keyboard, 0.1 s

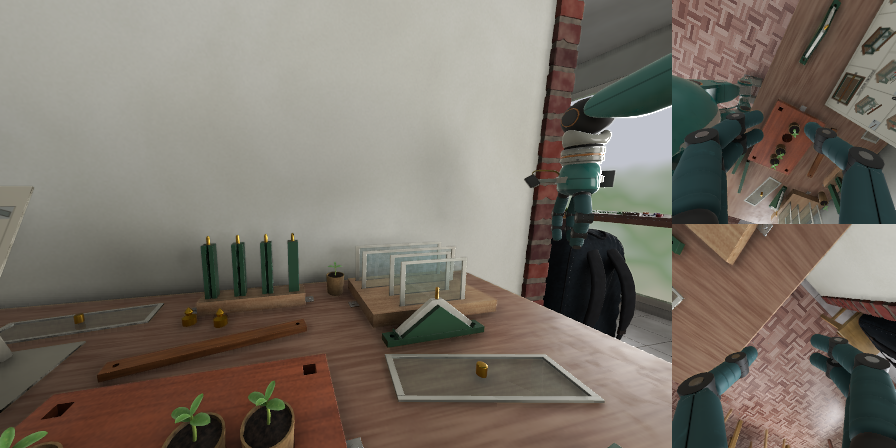R 485 92 456, 0 100 0, 54 0 84, 58, tips 0 -38 146, 12 37 147, -12 37 146. L -314 -65 5, 0 100 -1, -60 0 80, 45, tips 0 32 146, 12 -31 147, -12 -31 147. Base. Head -22 8. Camera 247, 0 14 99, 100 0 0

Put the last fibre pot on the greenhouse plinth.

B 0 2 0.4
